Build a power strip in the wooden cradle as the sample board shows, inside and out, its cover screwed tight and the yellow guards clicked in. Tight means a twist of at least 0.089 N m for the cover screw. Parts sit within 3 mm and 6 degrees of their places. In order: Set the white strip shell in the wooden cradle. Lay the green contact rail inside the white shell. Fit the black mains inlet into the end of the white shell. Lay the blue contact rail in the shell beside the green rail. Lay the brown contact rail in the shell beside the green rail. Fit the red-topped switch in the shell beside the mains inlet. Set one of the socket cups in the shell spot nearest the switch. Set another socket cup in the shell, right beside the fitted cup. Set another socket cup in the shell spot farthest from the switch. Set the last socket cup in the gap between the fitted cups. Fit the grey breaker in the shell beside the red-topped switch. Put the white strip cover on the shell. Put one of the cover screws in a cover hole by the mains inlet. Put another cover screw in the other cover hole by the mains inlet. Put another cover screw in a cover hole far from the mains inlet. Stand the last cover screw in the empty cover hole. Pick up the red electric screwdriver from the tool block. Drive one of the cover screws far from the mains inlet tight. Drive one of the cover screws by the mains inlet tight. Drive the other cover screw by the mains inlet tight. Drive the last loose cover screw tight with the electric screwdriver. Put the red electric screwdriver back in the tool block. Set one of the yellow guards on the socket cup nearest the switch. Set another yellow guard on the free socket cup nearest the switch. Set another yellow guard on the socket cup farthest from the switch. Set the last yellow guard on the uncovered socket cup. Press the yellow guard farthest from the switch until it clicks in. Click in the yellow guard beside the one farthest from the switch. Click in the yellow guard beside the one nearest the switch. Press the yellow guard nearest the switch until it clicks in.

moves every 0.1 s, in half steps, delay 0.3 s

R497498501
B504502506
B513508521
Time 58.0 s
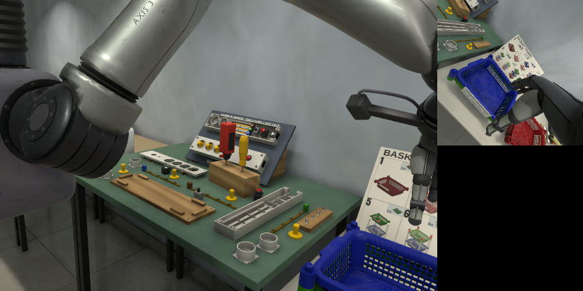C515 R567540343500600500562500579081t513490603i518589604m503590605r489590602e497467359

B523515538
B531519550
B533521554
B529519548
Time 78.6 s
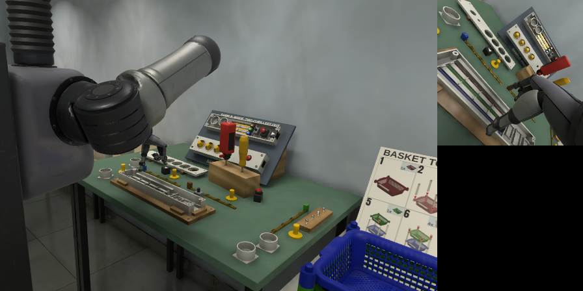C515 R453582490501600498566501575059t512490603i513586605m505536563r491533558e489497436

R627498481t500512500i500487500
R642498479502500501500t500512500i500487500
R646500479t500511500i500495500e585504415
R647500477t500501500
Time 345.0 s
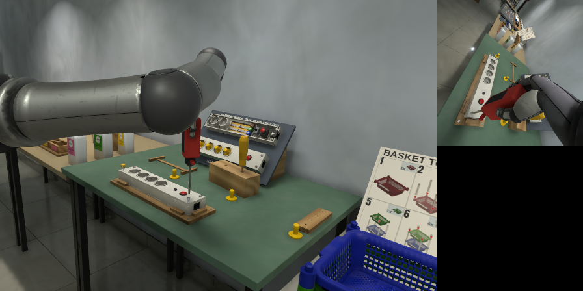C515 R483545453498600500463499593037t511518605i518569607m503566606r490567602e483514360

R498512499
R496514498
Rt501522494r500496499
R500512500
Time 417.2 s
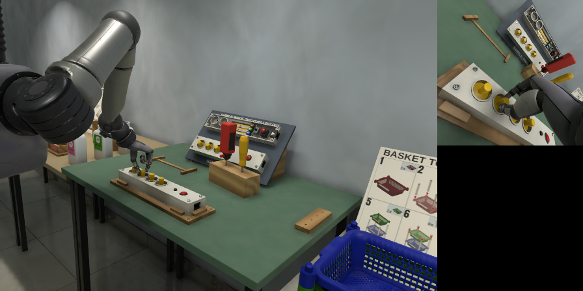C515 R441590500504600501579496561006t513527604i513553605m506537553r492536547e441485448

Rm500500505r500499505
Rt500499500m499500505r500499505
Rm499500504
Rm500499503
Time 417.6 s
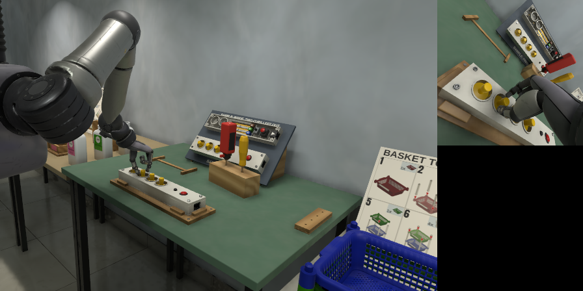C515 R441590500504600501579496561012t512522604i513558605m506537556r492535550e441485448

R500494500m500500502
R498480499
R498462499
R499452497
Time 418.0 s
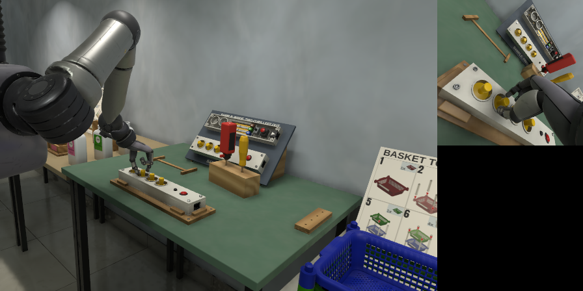C515 R441590500504600501579496561013t512522604i513558605m505536561r492534555e441485448

R498452499
R498466499
hold
hold
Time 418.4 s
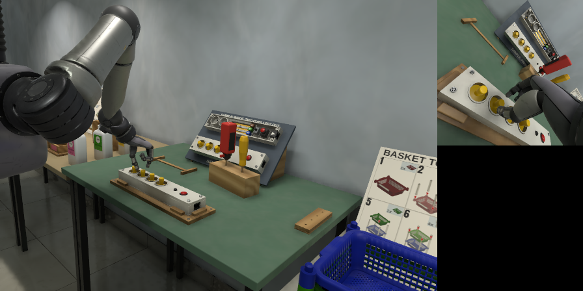C515 R441586500504600501579496561013t512522604i513558605m505536562r492534555e441482446

hold
hold
Rt505501501i500503500m500500502
Rt526514497i500517500m499502515r500499507
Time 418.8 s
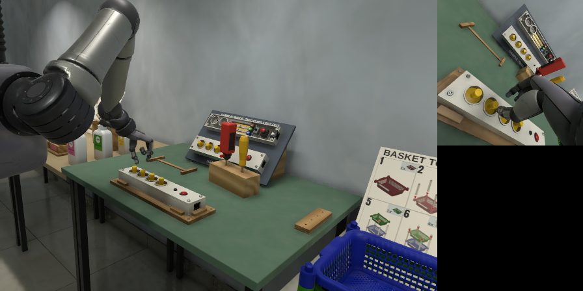C515 R441581500504600501579496561013t512522604i513558605m505536562r492534555e442479444

Rt541530486i502544491m498528540r498509531
Rt538545472i507554481m497573534r495545545
Rt515551463i506543478m499588507r493582524
Rt496540469i507520486m500567484r495580496
Ri504506494m501522488r499541487
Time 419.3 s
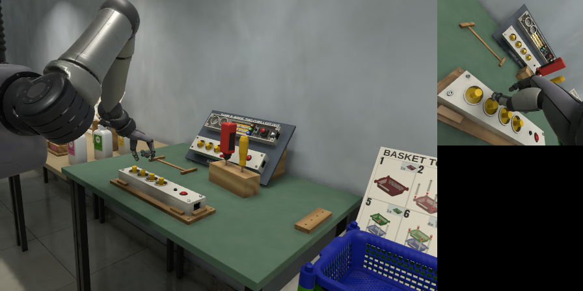C515 R441581500504600501579496561015t545539599i514587603m504547592r491535575e442479444

Rt493507495i502499501m501502498r501510492
Rt496495505i495480515m500477513r501494504
Rt494482510i492452523m500441510r502457512
Rt485470510i494433517m501420482r504425492
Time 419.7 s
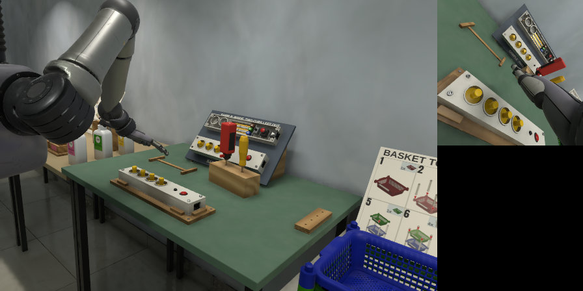C515 R441581500504600501579496561023t551585563i521617585m503624591r486616588e442479444

Rt475462501i498445506m502437461r505430466
Rt477469495i500469498m502471462r508462456
Rt483479495
Rt492490497m500499494r499498493
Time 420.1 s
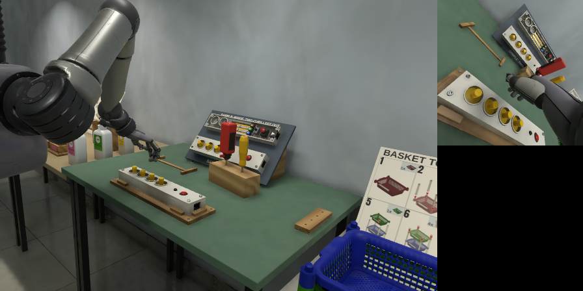C515 R441581500504600501579496561000t539565574i513564608m504551592r484554594e442479444

Ri500496499r500499497
R497498501503490499500t498498499m500500499r500500498
R494496504503478497500t499499499i501496499
R490494507508458497500e509490489
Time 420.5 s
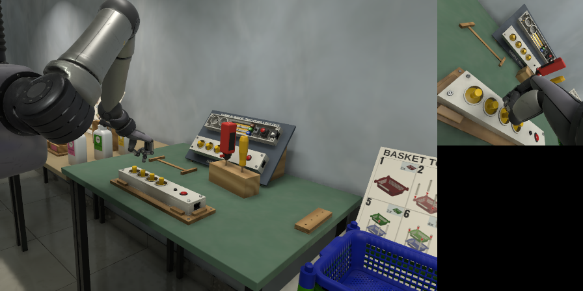C515 R441581500504600501579496561000t519539569i514544605m505537563r492534558e442479444

R485494509511440496500i500499500e522490486
R484496510512426497500e542496484
R482498510512420497500
R485500509513418500500
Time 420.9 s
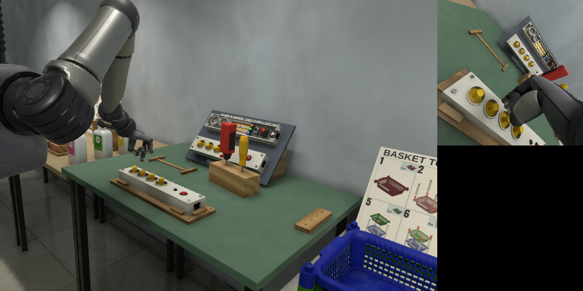C515 R440581501505600503572494569000t518537568i515540605m505537563r492534555e442478443

R485500509514416502500e620536469
R484500510514416504500e644562460
R486502511514416504500e653586449
R491504511515416505500e648610440
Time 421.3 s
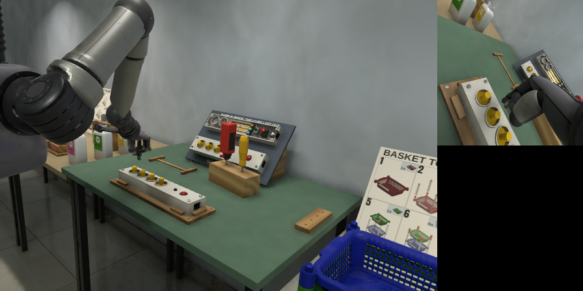C515 R438581504503599513530486594000t518537568i514540605m505537563r492534555e451478440

R495504511515416507500e623612442
R497506512516416509500
R496510514513416510500
R495516511510420511500
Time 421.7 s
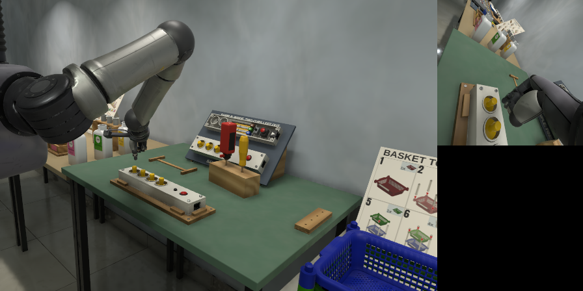C515 R435582506491598519483480596000t518537568i514540605m505537563r492534555e474491433

R494518508508424512500e494540528
R493520506506438511500e482526536
R495520502505458509500e481520533
R495516502502476505500
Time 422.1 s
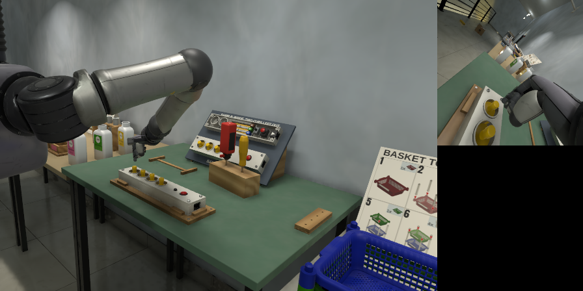C515 R434583507479596518446473580000t518537568i514540605m505537563r492534555e485505429

R496510500
hold
hold
hold
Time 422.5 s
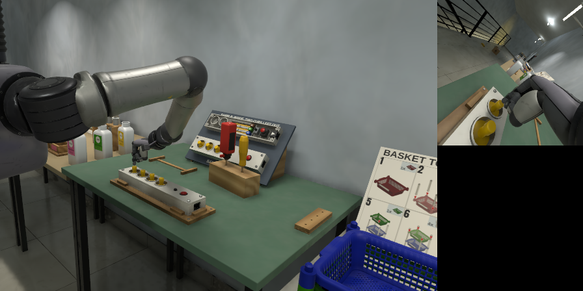C515 R433587508469594513427467560000t518537568i514540605m505537563r492534555e482509434

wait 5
R497504501
R497510501
R497516501
R498516499
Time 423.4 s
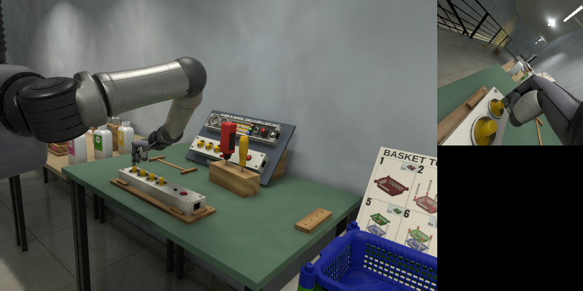C515 R433587508468594513426467559000t518537568i514540605m505537563r492534555e482509435

R498522499501500498500
R498528499
R498530499
R498532499
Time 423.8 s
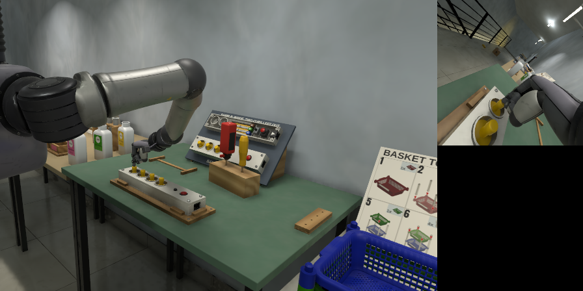C515 R433588508468594513426467559000t518537568i514541605m505537563r492534555e482510435

R498534499
R498536499
hold
R498538499i500498499
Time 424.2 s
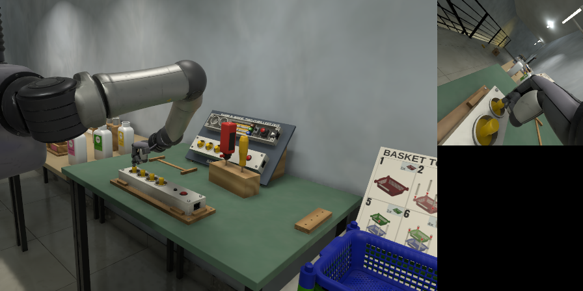C515 R433589508468594515426466559000t518537568i514541605m505537563r492534555e482511435

hold
hold
R499504506498500499500
R498510504i501495498
R497514501496500498500
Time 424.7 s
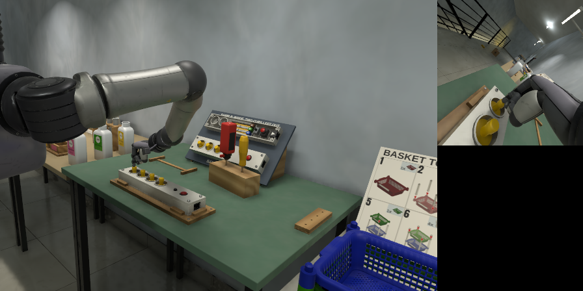C515 R433589508468593515427465558000t518537568i514542605m505537563r492534555e482511435

R497504497e490484508
R501492494i500499500e486470507
R510484487i500498499e490462498
R522480477498500499500e500464487
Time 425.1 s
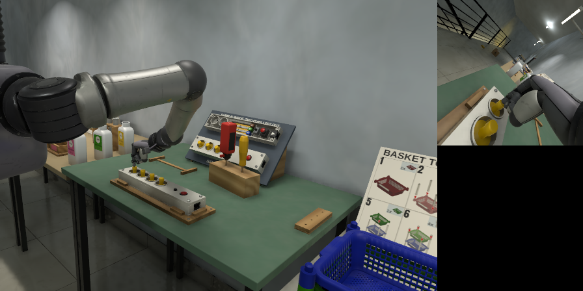C515 R433588509467593515427465558000t518537568i515539604m505537563r492534555e482511435

R535484466i500501500e505464478
R543494458i499503501e508470477
R540506465e505482485
R527514475i500501501e503494493
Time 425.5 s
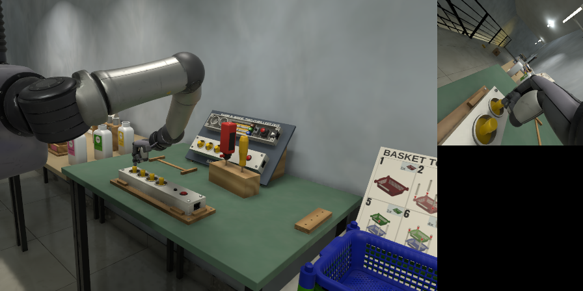C515 R434587507468594513426467559000t518537568i515538603m505537563r492534555e481506435

R515512487
hold
hold
R498500499
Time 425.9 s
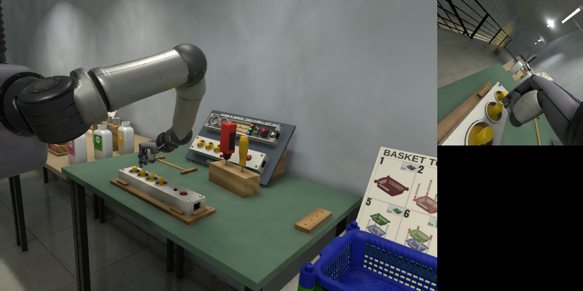C515 R441587501468594513426467559000t518537568i514541604m505537563r492534555e482502432

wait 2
R497502501
R498508499
R498514499
R498518499
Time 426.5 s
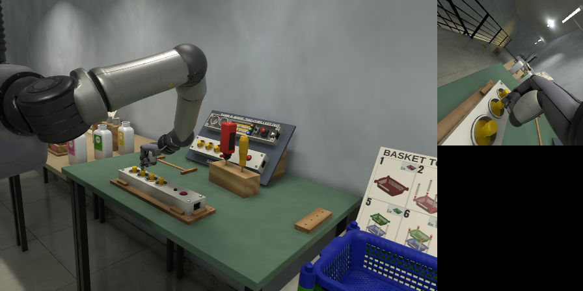C515 R442588500468594513426467559000t518537568i515540605m505537563r492534555e482502432

R498524499
R498528499
R498530499
R498532499
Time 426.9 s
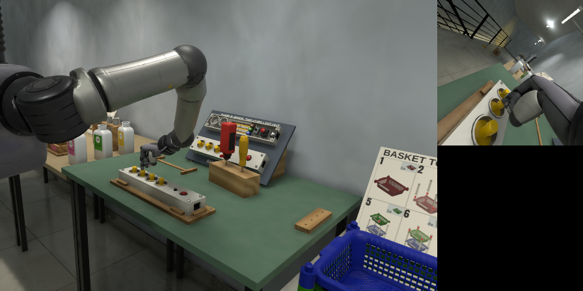C515 R442588500468594514426466559000t518537568i515541605m505537563r492534555e482503432

R498534499
hold
R498536499i500498499
hold
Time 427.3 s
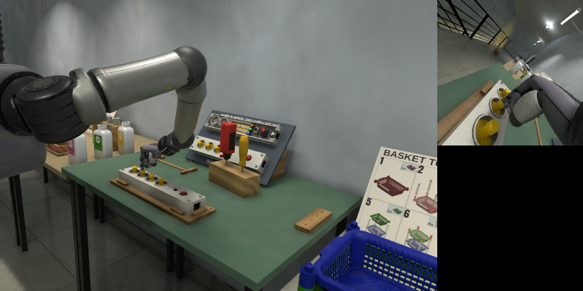C515 R442589500468593515427465559000t518537568i514541605m505537563r492534555e482504432

Ri500497499
Ri500497499
hold
Ri500496499
hold
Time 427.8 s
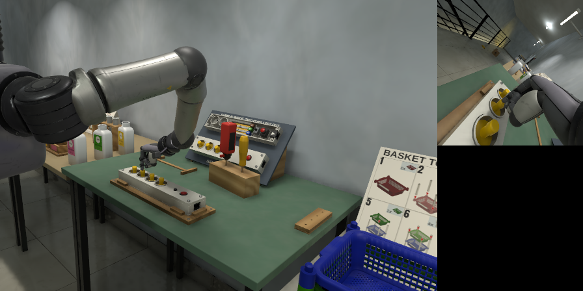C515 R442589500467593515427465558000t518537568i514542605m505537563r492534555e482504432

hold
R498510504496500498500i500498499
R500512500495500496500
R498502499
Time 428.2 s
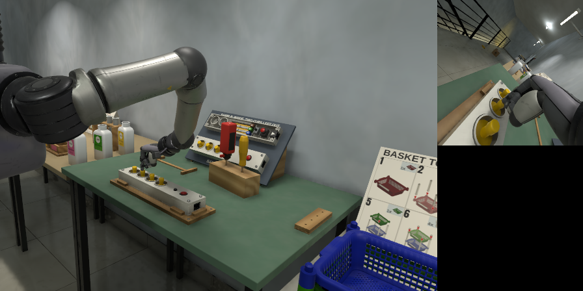C515 R442589500467593515427465558000t518537568i514541605m505537563r492534555e482504432

R502490496i500499500
R509484489
R521480479i500499499
R535484466i500501500
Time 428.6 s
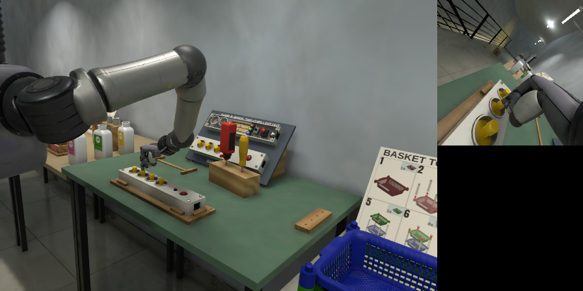C515 R442589500468594514426466559000t518537568i515539604m505537563r492534555e482503432

R544494456i500502501e512482473
R541506464i500501500
R528514473i500500501
R513512486i500501500
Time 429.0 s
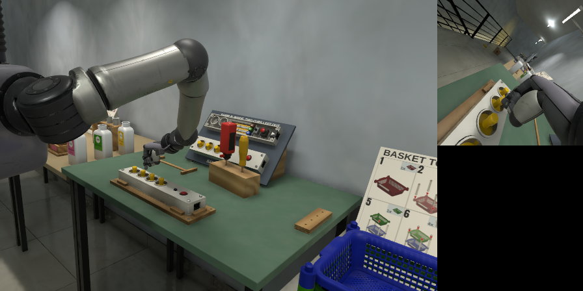C515 R446586497469594513426467559000t518537568i515538604m505537563r492534555e483500429

Ri500499500
Ri500499500
R498500499i500499500
hold
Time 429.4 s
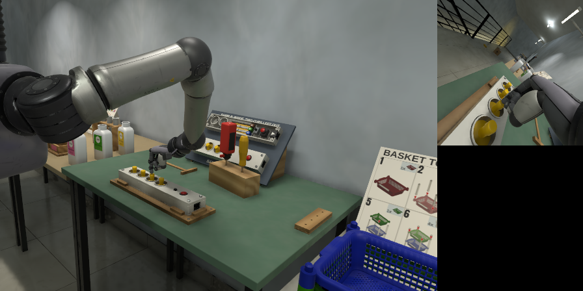C515 R451588492469594513426467559000t518537568i515540604m505537563r492534555e484499426

Ri500501500
R498502499i500502500
R497508501
R497514501i499502501
R498518499
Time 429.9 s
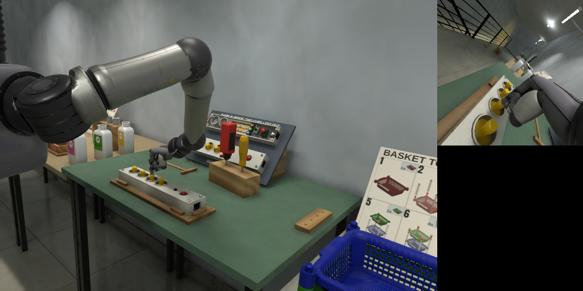C515 R451588492469594513426467559000t518537568i515539604m505537563r492534555e484499426

R498524499
R498528499i499502500
R500530500
R500532500i500501500
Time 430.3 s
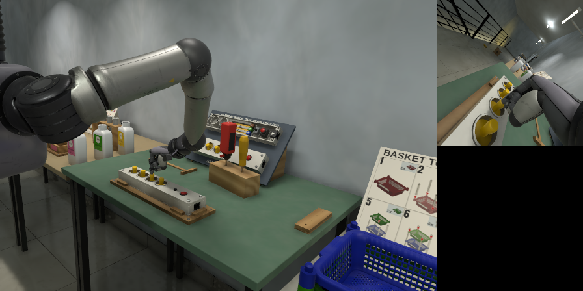C515 R451588492468594514426467559000t518537568i514540605m505537563r492534555e485500427

R500534500i499504502
Ri500500501
R499536502i499504502
Ri500501500
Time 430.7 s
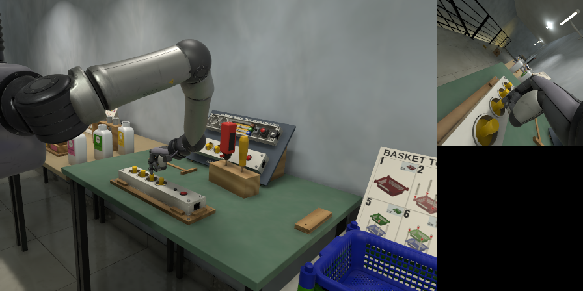C515 R451588492468594514426466558000t518537568i514541604m505537563r492534555e485500427

Ri499500500
Ri500499500
Ri499502501
R500536500i500501500
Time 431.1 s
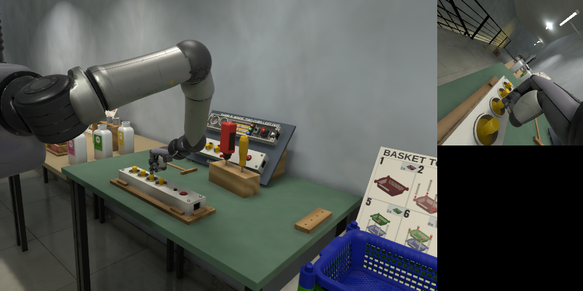C515 R451589492468593515427465558000t518537568i514541605m505537563r492534555e485501427

hold
Ri499502501
R500504504498500499500
R501508503i499502501
